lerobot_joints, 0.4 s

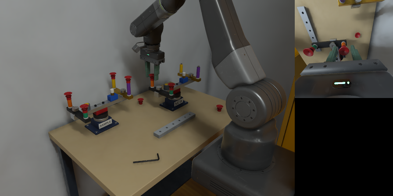R joints 6 40 81 0 57 85, 582 -121 975, 3 -1 -100, 100 -1 3, 43. Torso joints 488. Base. Camera -165 622 1380, 65 -62 -44, -70 -72 -2
{"j1.pos": 5.9, "j2.pos": 40.4, "j3.pos": 80.9, "j4.pos": -0.4, "j5.pos": 56.9, "j6.pos": 85.1, "grip.pos": 39, "t1.pos": 487.5, "forward.pos": 0.0, "left.pos": 0.0, "turn_left.pos": 0.0}

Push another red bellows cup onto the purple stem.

{"j1.pos": 5.7, "j2.pos": 40.6, "j3.pos": 75.4, "j4.pos": -0.2, "j5.pos": 62.2, "j6.pos": 79.1, "grip.pos": 39, "t1.pos": 487.4, "forward.pos": -0.2, "left.pos": -0.1, "turn_left.pos": 0.0}
